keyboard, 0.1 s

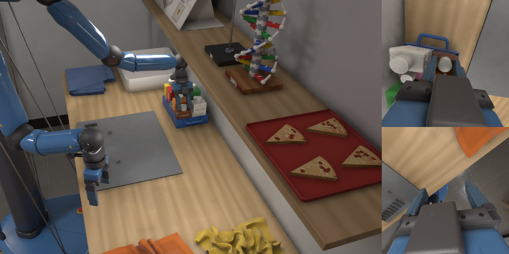R -270 939 896, 0 100 0, -18 0 -98, 94. L 5 1020 1555, 10 97 -23, -94 1 -35, 42. Base. Camera 1133, 2 59 81, 100 -4 0

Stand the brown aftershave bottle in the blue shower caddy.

L> z4
